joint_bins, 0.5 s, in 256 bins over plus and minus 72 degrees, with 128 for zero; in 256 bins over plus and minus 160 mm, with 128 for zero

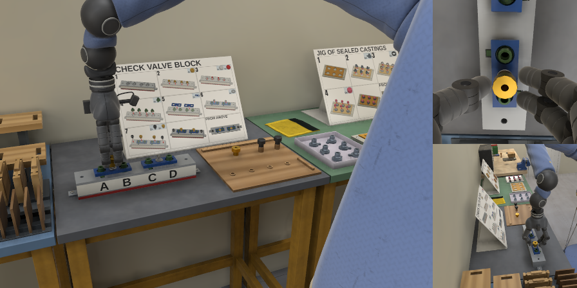R joints 116 4 -120 89 -62 25 20, 787 120 94, 1 0 -100, -91 42 -1, 29, tips 0 -27 177, 15 24 178, -15 25 178. Torso joints 639. Camera -52 579 520, 65 -65 -39, -71 -70 0

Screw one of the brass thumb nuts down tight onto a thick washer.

138 122 112 131 149 136 37 48 128 128 128 128 128 128 128 128 128 128
